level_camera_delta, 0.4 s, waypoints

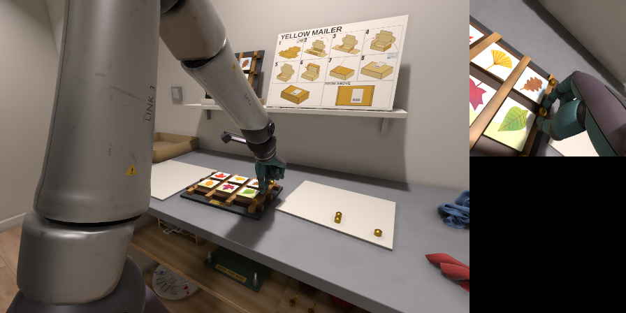R 92 286 594, 0 100 0, 48 0 88, 10, tips 16 29 124, 16 62 126, 6 45 63, -10 43 56, -22 42 51. Base. Camera 1153, 0 30 96, 100 1 0

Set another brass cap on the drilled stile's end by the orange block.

R500493500500500500502t499499500i499503500m500498509r500497506l500498506 B500500500
